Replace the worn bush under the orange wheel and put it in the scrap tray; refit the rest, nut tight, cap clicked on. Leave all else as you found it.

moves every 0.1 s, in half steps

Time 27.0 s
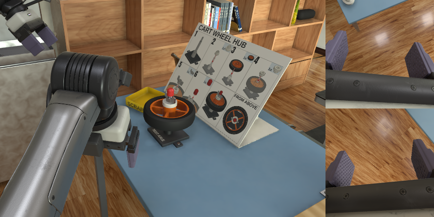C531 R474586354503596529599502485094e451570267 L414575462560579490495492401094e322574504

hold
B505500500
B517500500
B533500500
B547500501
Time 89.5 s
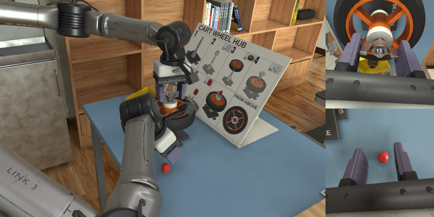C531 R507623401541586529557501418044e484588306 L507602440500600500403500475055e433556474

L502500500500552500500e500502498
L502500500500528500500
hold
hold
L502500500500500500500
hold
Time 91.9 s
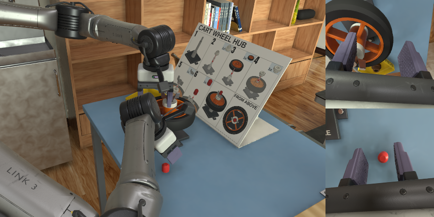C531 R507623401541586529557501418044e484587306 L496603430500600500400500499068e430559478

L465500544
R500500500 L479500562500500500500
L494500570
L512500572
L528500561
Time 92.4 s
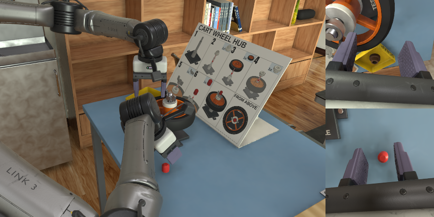C531 R507623401541586529557501418044e484587305 L492603446500600500400500500068e423559489

L540500537
L549500511
L548500485
L540500462
L526500443
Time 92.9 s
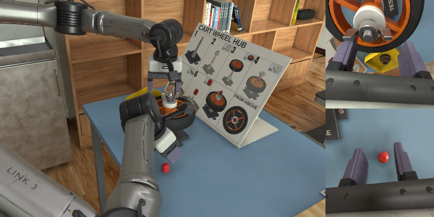C531 R507623401541586529557501418044e484587306 L503603445500600500400500500067e429557482

L514500429
L494500427
L477500435
L462502460
L454502481
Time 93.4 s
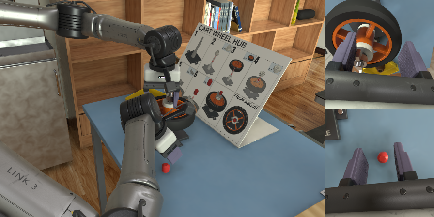C531 R507623400541586529557501418044e484587306 L499603430500600500400500500068e432558476

L453502507e476514538
L457500529e469512547
L468500553e467508549
L480500568
L500502572
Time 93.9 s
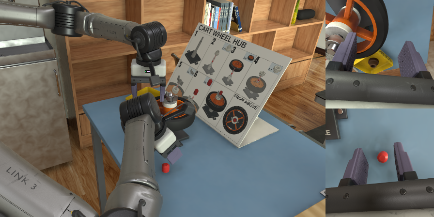C531 R507623400541586529557501418044e483587305 L491603441500600500400500500068e425560487

L518502570
L535500550
L545498529
L548498499
L547500477
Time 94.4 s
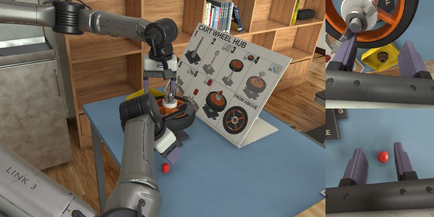C531 R507623401541586529557501418044e483587306 L500603448500600500400500500067e426558486

L535500452
L523500436
L504500428
L488500428
L470502446
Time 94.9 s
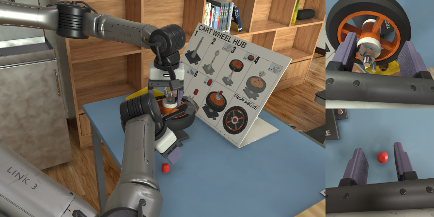C531 R507623400541586529557500418044e483587306 L502603433500600500400500499068e432558475

L460502463
L468500482
L485500492
hold
hold
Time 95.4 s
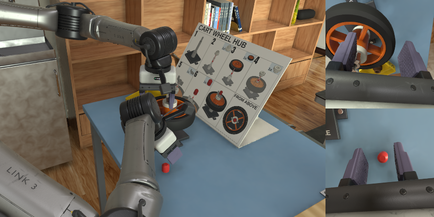C531 R507623400541586529557501418044e483587306 L497603429500600500400500500068e431559477

L482500514
L465500528
L462500550
L475502564
L494502572
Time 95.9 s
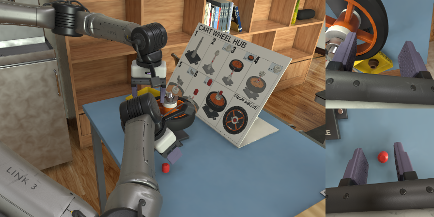C531 R507623400541586529557501418044e483587306 L491603439500600500400500500068e425559486

L511500570
L528500559
L540500539
L547500511
L548498487
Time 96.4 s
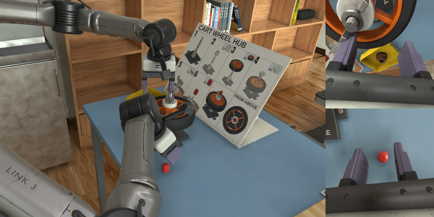C531 R507623400541586529557500418044e483587306 L499604449500600500400500500067e425558487

L541498460
L531500441
L512500429
L494500427
L476502439
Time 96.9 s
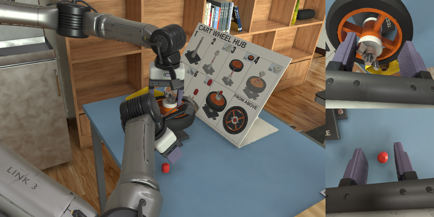C531 R507623400541586529557500418044e483587306 L503603434500600500400500500068e432557475

L462502458e493518505
L454502483
L451500505
L458500532
L468502553
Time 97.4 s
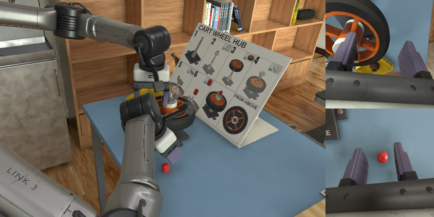C531 R507623400541586529557500418044e484587305 L492604434501600500400501500068e428560482

L482502569
L498502572
L519500566
L535498550
L546498525
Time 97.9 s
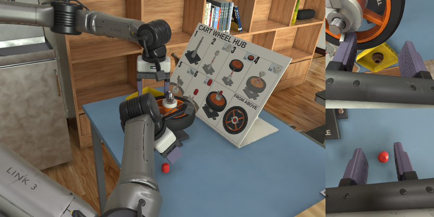C531 R507623400541586529557501418044e484587306 L495604449500600500400500500067e424559489

L548500503
L545500477
L539500458
L531498455
L524500464
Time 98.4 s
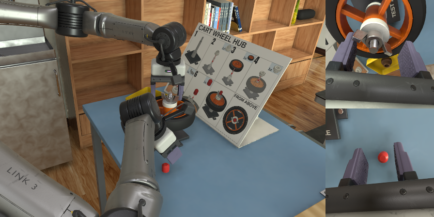C531 R507623400541586529557500418044e484587306 L505604442500600500400500499068e431557478

L519500478
L511500487500498500500
L505500494500484500500
L502500498500466500500
L500500500500446500500
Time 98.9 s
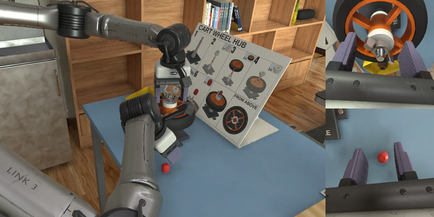C531 R507623400541586529557501418044e484587306 L507604440500600500401500488068e433557474

L500500500500430500500
L500500500500420500500
L500500502500420500500
L500500502500436500500
L500500500500454500500
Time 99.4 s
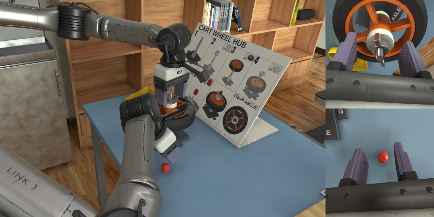C531 R507623400541586529557501418044e484587306 L507604440500600500428500431068e433558473

L500500500500474500500
hold
hold
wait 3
L498500498
hold
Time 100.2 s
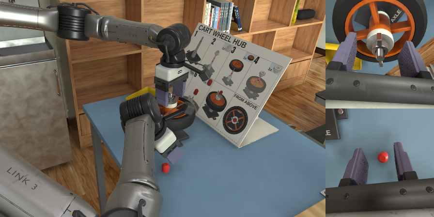C531 R507623400541586529557501418044e484587306 L507604440500600500436500423068e433559473

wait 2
L500500500500500500460
L500500500500500500460
L500500500500500500460
hold
L500500500500500500460
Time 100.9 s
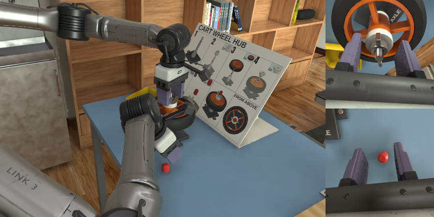C531 R507623400541586529557501418044e484587306 L507604439500600500436500423050e433559473

L500500500500500500460
L500500500500500500460
hold
hold
hold
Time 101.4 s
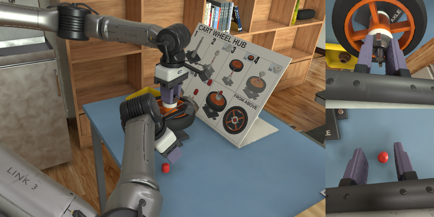C531 R507623401541586529557501418044e484587306 L507604440500600500436500423023e433559473

hold
hold
R500504500 L500500500500510500500
R500510500 L500500500500526500500
R498522500 L500500500500546500500
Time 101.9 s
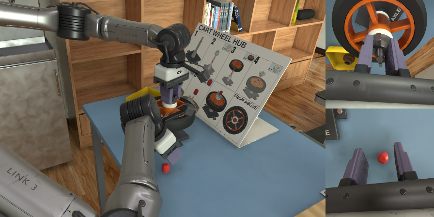C531 R507624401541586529557501418044e483588306 L507604440500600500427500432022e433558473

R498534498 L500500500500568500500e500500500
R500538498 L500500500500580500500
R500532500 L500500500500584500500
R500522502 L500500500500586500500
R500516500 L500500500500586500500
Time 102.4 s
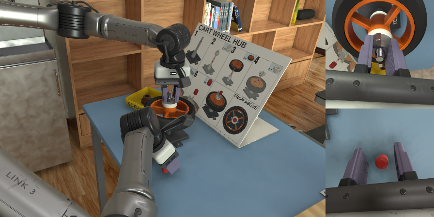C531 R507632400541586529557501418044e481591306 L507604440500600500400500497022e433557474

R500510498 L500500500500578500500
L500500500500564500500
L500500500500550500500
L500500500500538500500
L500500500500524500500
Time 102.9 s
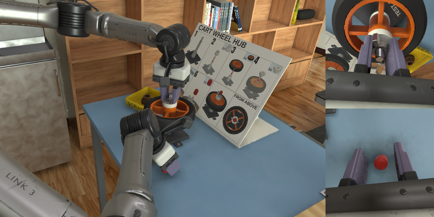C531 R507633400541586529557501418044e481591305 L507604440500600500409500542023e433556474

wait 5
R500500500500500500460 L500500500500506500527
R500500500500500500460
R500500500500500500460
hold
R500500500500500500462
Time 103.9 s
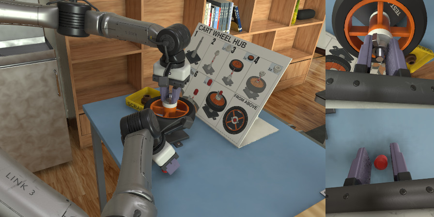C531 R507633400541586529557501418033e481591305 L507604440499600500410499543023e433556474

hold
hold
hold
hold
hold
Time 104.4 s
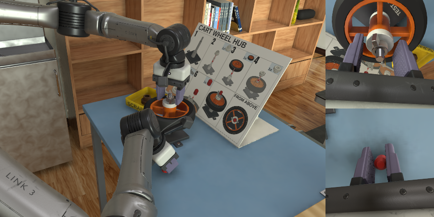C531 R507633400541586529557501418020e481591305 L507604439500600500410500545050e433556474

hold
hold
L500494500
L500484500
L500468500
L500456500498498500500
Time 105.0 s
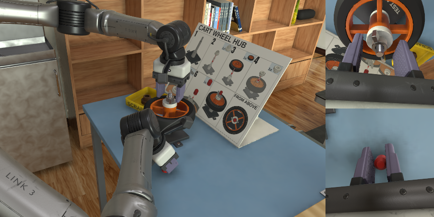C531 R507633400541586529557501418020e481591305 L507601439500600500411499545050e433554475

R500494500 L491450505496490500500
R500486500 L472452513494476503500
R500468502 L455460521489468505500
R500450504 L445470528487464505500
R500430514 L438482529485464504500
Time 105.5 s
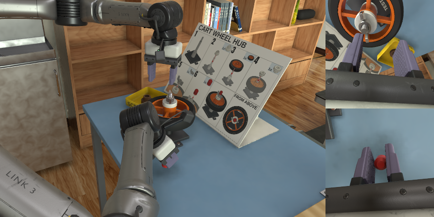C531 R507627401541586529557501418020e482589305 L499590443499600493403500526050e428551485

R503414526498498500500 L436488529486464502500e446524567
R503410545 L436492531486464502500
R505414561500498500500 L436492531486464502500
R506424573500498500500 L436494531486464500500
R505434583500496500500 L438496531486464498500
